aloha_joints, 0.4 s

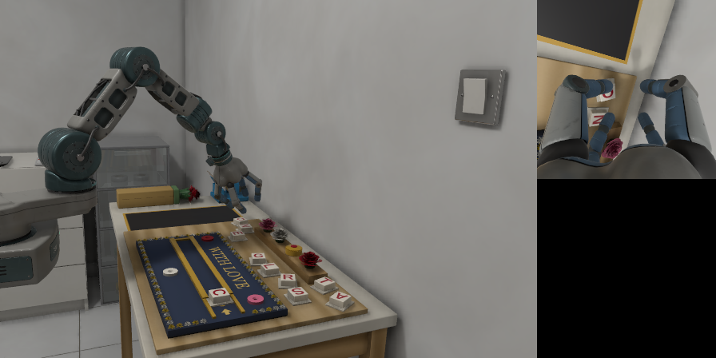R joints -22 -1 32 102 1 15 48, 707 255 92, 47 17 -87, 81 -48 34, 68, tips 0 -43 157, 43 0 157, 0 44 158, -44 0 157. Torso joints 562. Camera 271 -1071 484, 36 91 -22, 93 -36 3
[-0.378, -0.009, 0.565, 1.788, 0.021, 0.267, 0.840, 0.42, 0.000, -0.043, 0.157, 0.043, 0.000, 0.157, 0.000, 0.044, 0.158, -0.044, 0.000, 0.157, 0.562]

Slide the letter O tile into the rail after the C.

[-0.401, -0.018, 0.641, 1.720, 0.043, 0.255, 0.860, 0.43, 0.000, -0.043, 0.157, 0.043, 0.000, 0.157, 0.000, 0.044, 0.158, -0.044, 0.000, 0.157, 0.562]
